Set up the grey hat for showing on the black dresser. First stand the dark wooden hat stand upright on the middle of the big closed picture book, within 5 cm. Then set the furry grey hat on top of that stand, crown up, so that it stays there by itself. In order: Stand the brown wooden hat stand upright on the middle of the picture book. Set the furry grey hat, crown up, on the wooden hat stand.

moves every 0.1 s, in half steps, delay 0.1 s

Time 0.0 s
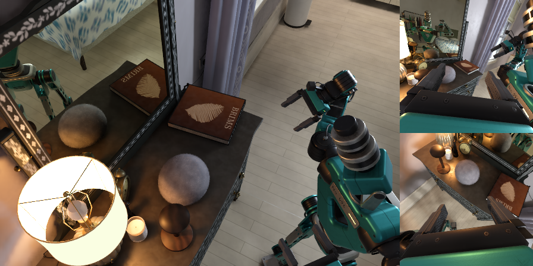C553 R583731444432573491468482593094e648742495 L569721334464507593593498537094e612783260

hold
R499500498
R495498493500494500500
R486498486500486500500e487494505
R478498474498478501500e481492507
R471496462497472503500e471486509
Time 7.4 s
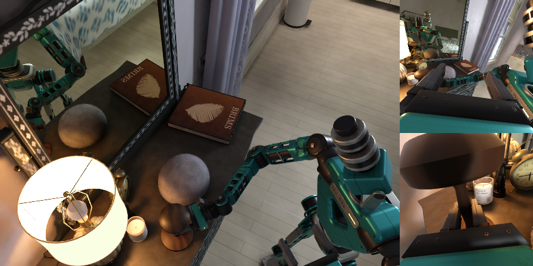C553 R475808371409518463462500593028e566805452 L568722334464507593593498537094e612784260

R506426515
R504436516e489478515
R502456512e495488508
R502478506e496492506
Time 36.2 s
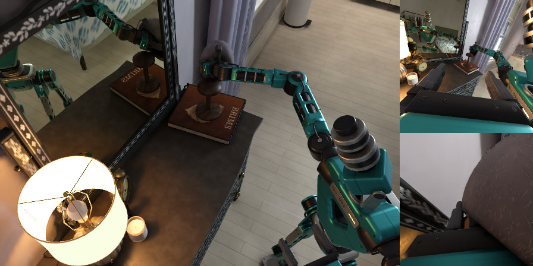C553 R505767560457542580590511543016e601745501 L569721334464507593593498537094e612783260

R500500500500500500510
R500500500500500500505
hold
hold
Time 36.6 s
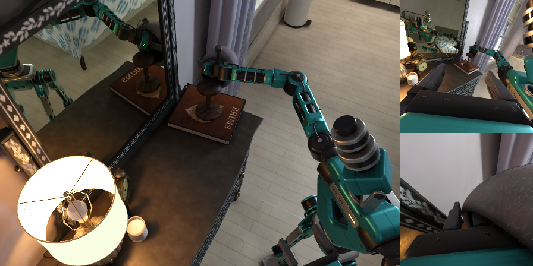C553 R505767560457542580590511542022e601745501 L569721334464507593593498537094e612783260

hold
hold
hold
hold
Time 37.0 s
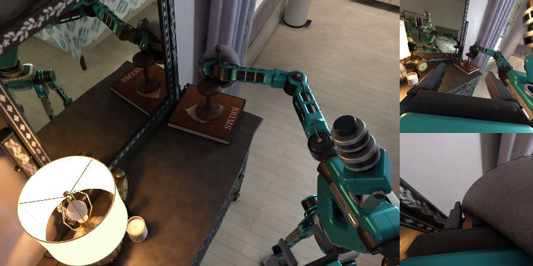C553 R505767560457542580590511543022e601745501 L569721334464507593593498537094e612783260

R493498481504498499500
R484496463507498497500
R479496456509498495500
R478498457511496494500
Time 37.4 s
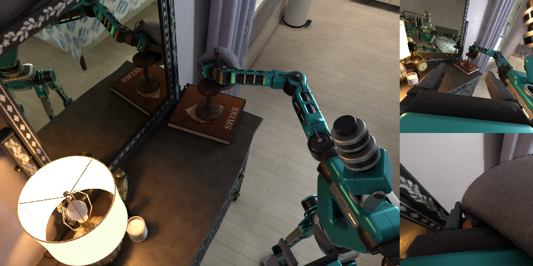C553 R503766553457540581589508544022e600746501 L568722334464507593593498537094e612783260

R478498457512496493500
R478498459516498492500
R480498465520500486500
R480498469525500482500
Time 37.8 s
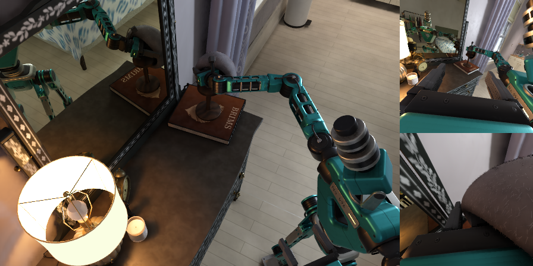C553 R498766544458532585589496546022e595748500 L569721334464507593593498537094e612783260

R481500473528500479500
R483502472528502479500
R486504473529506481500
R487508477529508481500
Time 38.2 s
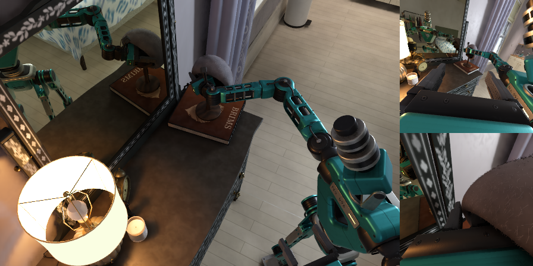C553 R494766538463519591587473541022e587752498 L569721334463507593593498537094e612783260

R489510481527508481500
R489510481525508482500
R492508484519506487500
R494504489512504491500
